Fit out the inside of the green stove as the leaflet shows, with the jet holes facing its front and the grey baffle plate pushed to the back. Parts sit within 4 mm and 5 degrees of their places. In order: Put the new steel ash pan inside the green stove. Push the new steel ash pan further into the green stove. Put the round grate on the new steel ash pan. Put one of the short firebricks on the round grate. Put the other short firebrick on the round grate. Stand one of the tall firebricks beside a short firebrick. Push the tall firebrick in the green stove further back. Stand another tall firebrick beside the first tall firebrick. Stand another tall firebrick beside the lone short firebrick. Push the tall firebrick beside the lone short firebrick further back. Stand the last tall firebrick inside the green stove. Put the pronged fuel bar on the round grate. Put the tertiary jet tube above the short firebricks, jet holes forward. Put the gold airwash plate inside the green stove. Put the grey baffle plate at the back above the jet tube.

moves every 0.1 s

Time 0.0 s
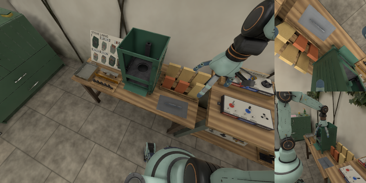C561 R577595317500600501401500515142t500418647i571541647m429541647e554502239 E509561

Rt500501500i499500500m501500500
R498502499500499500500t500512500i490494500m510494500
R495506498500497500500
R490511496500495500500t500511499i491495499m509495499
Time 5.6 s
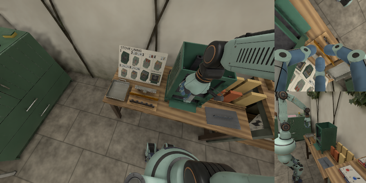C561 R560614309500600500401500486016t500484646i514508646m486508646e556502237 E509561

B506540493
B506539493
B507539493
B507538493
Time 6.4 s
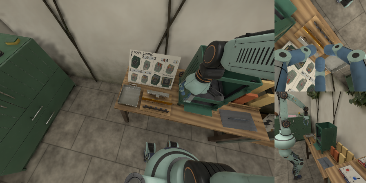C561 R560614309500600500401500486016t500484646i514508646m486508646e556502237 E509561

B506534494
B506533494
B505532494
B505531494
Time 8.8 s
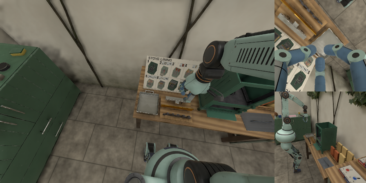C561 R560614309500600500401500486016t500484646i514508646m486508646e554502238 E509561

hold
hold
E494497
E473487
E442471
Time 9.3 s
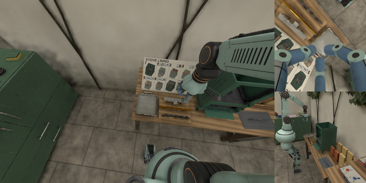C559 R556614312500600500402500480016t500484646i514508646m486508646e554503240 E505559

E408453
E382440
E368433
E368434
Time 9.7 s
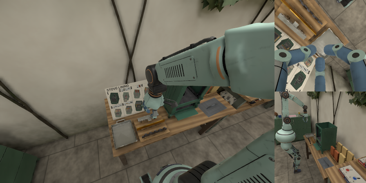C544 R511619325500600500424500435016t500484646i514508646m486508646e544507262 E477545

E384442
E413456
E448474
hold
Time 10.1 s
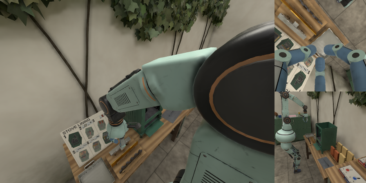C534 R477622321500600500452500412016t500484646i514508646m486508646e530511273 E456534

hold
hold
hold
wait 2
R496505500500498500500
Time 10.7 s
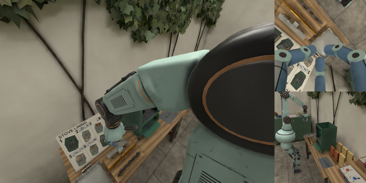C534 R475623320500600500454500411016t500484646i514508646m486508646e530511274 E455534

R492510501500495499500
R488514501499494499500
R486515501499493499500
R486516501500493499500
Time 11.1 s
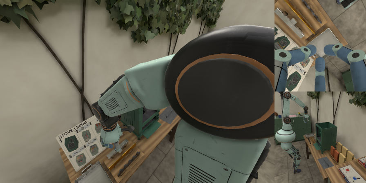C534 R471628321501600499461500408016t500484646i514508646m486508646e523512279 E455534

R486516501500492499500
R486516501499492499500
R486517501499493499500
R486517501500493499500
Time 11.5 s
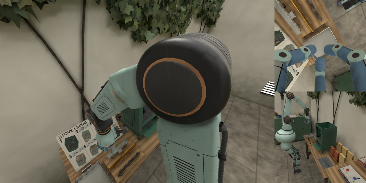C534 R464635321503600499472500404016t500484646i514508646m486508646e515515285 E455534

R487516501500493499500
R486516500500492499500
R486516501500492499500
R486517501500493499500
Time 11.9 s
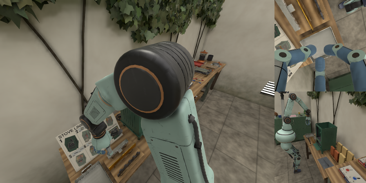C534 R458642321506600499483500401016t500484646i514508646m486508646e506518289 E455534

R486517501499493500500
R487516501499493500500
R487516501500492499500
R486517500500492499500
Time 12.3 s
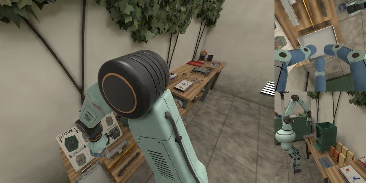C534 R452650322507600499494499400016t500484646i514508646m486508646e498523293 E455534

R486517500500493499500
R486516501500493499500
R486516501500493499500
R486517501499492499500
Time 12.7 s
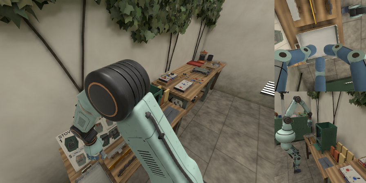C534 R446657322509600500506499400016t500484646i514508646m486508646e490528297 E455534

R487517501499492500500
R487517500500493500500
R486517500500493499500
R486517501500493499500
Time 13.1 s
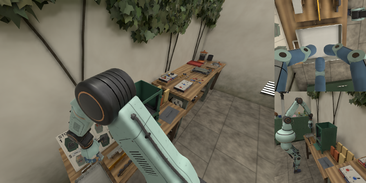C534 R440664322511599500517498401016t500484646i514508646m486508646e482534299 E455534

R487516501500492499500
R487516501500492499500
R487517500500493500500
R487517500499493500500
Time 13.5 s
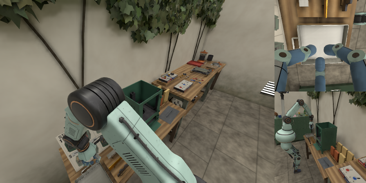C534 R435672322512599501528497404016t500484646i514508646m486508646e476541301 E455534

R487516501499492499500
R487517501500492499500
R488517500500493499500
R488517500500493499500
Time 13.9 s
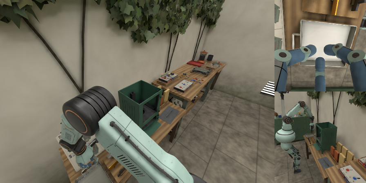C534 R429679323514599502539496408016t500484646i514508646m486508646e469548302 E455534

R488517501500493499500
R488516501500493500500
R488516500500492500500
R489517500500492499500
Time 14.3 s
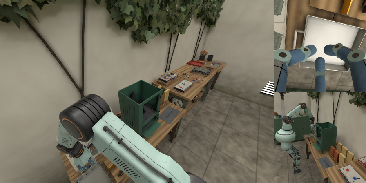C534 R424686323515599503549495413016t500484646i514508646m486508646e464556302 E455534

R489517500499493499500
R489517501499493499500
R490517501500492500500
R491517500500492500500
